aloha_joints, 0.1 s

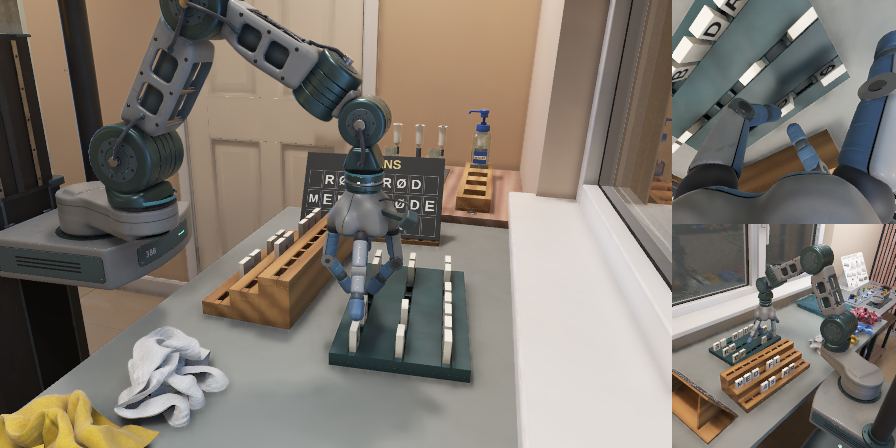R joints 25 -24 24 106 0 50 173, 592 -71 84, 0 0 -100, -99 -12 0, 18, tips 0 -18 157, 124 0 138, 0 19 158, -124 0 138. Torso joints 524. Base. Camera 718 -806 449, -21 92 -33, 97 23 1
[0.432, -0.425, 0.411, 1.857, -0.003, 0.871, 3.014, 0.11, 0.000, -0.018, 0.157, 0.124, 0.000, 0.138, 0.000, 0.019, 0.158, -0.124, 0.000, 0.138, 0.524, 0.000, 0.000, 0.000]

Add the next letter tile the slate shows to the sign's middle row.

[0.261, -0.177, 0.404, 1.876, 0.001, 0.867, 3.011, 0.11, 0.000, -0.018, 0.157, 0.124, 0.000, 0.138, 0.000, 0.019, 0.158, -0.124, 0.000, 0.138, 0.524, 0.000, 0.000, -0.001]
